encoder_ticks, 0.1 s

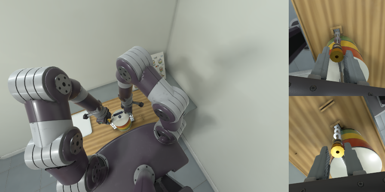R joints -25 15 33 119 0 13 -41, 315 -70 202, 0 0 -100, -91 41 0, 31. L joints -19 28 11 133 3 8 -98, 319 96 202, 0 -1 -100, 91 -41 0, 30. Torso joints 824. Base. Camera 4 -31 886, 47 -24 -85, -45 -89 0
1763,2221,2420,3398,2048,2198,1585,31,1828,2369,2169,3562,2083,2141,932,30,824,0,0,2048

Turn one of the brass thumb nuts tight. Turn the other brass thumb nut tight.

1763,2218,2423,3399,2047,2195,1279,31,1823,2371,2164,3564,2047,2142,1287,39,824,0,0,2048
